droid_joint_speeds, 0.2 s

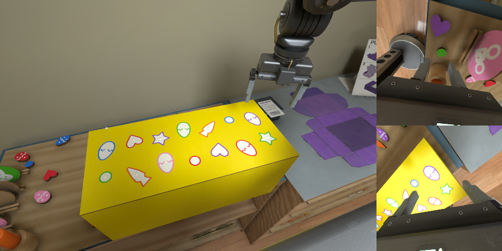R joints 141 48 -129 119 -76 28 2, 438 -366 349, 0 0 -100, -49 -87 0, 110. L joints 98 76 -122 111 -62 2 32, 378 477 87, -1 -17 -98, 100 -1 0, 46. Torso joints 758. Base. Head -18 47. Camera 126 -25 674, 65 -21 -73, -31 -95 0

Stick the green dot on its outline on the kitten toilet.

[0.00, -0.01, 0.00, -0.01, 0.00, 0.00, 0.00, 0.00, -0.13, -0.02, 0.01, -0.10, 0.16, -0.05, 0.30, 0.58, 0.000, 0.000, 0.000, 0.00, 0.00, 0.00]
